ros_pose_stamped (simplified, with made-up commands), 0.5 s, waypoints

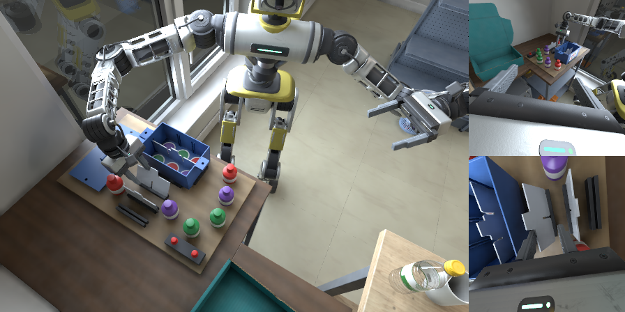R 490 -337 84, 7 31 -95, 92 -38 -6, 42. L 385 300 320, 32 -89 -32, -95 -28 -17, 110. Base. Camera 853 -41 837, -53 -3 -85, -13 99 5
right_pose: {position: {x: 0.4900, y: -0.3365, z: 0.0838}, orientation: {x: -0.822, y: -0.546, z: -0.116, w: 0.114}}
right_gripper: {position: 0.0421}
left_pose: {position: {x: 0.3853, y: 0.3003, z: 0.3203}, orientation: {x: 0.619, y: -0.526, z: 0.506, w: 0.291}}
left_gripper: {position: 0.1100}
base: {forward: 0.0000, left: 0.0000, turn_left: 0.000}

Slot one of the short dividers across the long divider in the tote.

right_pose: {position: {x: 0.4956, y: -0.3411, z: 0.0823}, orientation: {x: -0.820, y: -0.550, z: -0.132, w: 0.091}}
right_gripper: {position: 0.0380}
left_pose: {position: {x: 0.3855, y: 0.3003, z: 0.3202}, orientation: {x: 0.619, y: -0.526, z: 0.506, w: 0.291}}
